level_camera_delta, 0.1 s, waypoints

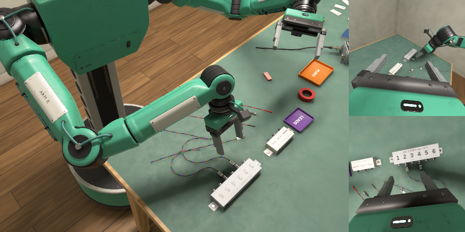R 162 735 486, 26 93 -27, -73 0 -68, 75. L 356 565 697, -29 34 -90, -96 -6 28, 110. Camera 840, 0 78 62, 100 0 0

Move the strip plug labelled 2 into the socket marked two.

R495477506501500500505 L501500499500500500500
